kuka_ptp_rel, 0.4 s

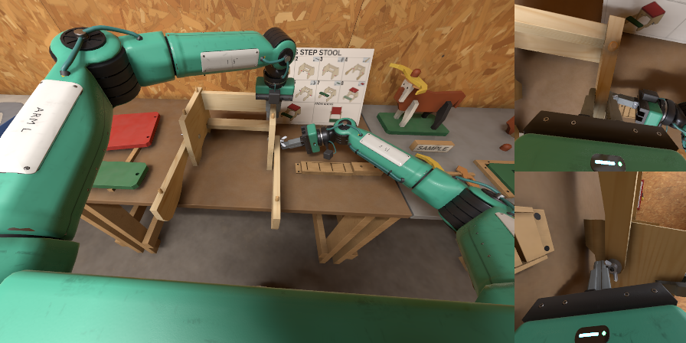R joints 59 37 -67 82 -51 53 6, 658 -65 53, 1 93 -37, -17 37 92, 0. L joints 103 10 -101 73 -84 80 61, 695 -14 164, 17 0 -99, -1 -100 0, 19. Torso joints 602. Base. Camera 132 4 538, 63 4 -77, 6 -100 0

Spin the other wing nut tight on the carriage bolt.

R: PTP_REL {A1 1.45, A2 2.33, A3 -0.13, A4 4.90, A5 -0.56, A6 -1.24, A7 3.92}
L: GRIP(0.4)
